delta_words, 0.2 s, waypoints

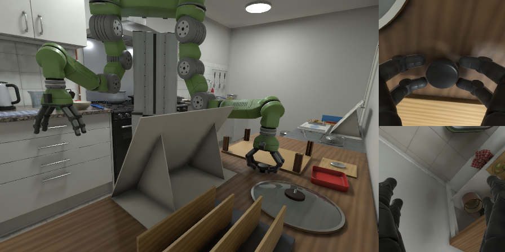R -461 190 674, 0 100 0, 100 0 -2, 126, tips 18 -74 147, 18 74 147, -18 74 147, -18 -74 147. L 313 334 716, 0 100 0, -82 0 57, 42, tips 18 29 131, 18 -29 130, -18 -29 130, -18 29 130. Base. Camera 1192, 1 22 97, 100 -4 0

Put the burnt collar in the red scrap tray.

R right 0 tipaway 0 L up 5 close 1t500499500i500501501m500500501r500499500 B500500500
